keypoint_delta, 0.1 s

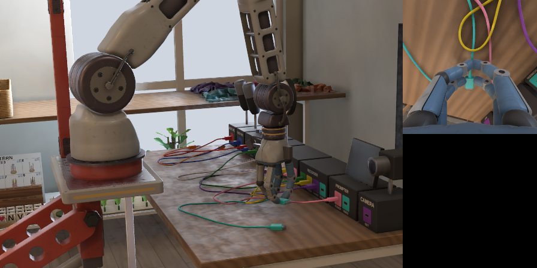R 169 481 1554, 1 100 0, 72 0 69, 0, tips 18 0 145, 18 9 147, -18 14 145, -18 -15 145. Base. Camera 527, -1 20 98, 100 3 0

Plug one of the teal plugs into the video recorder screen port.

R504488507503501498499501502t500535471i500450456m500452462r500547464 B500500500
